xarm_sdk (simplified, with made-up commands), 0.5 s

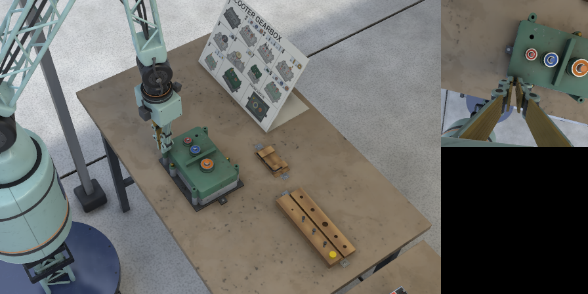R 464 -131 111, 0 0 -100, 13 -99 0, 7. Camera 6 -1146 1547, 33 50 -80, 84 -55 0
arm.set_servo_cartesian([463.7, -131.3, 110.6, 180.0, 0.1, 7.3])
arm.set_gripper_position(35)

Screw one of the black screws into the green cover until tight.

arm.set_servo_cartesian([463.7, -131.2, 108.5, 179.9, 0.2, 7.3])
arm.set_gripper_position(108)
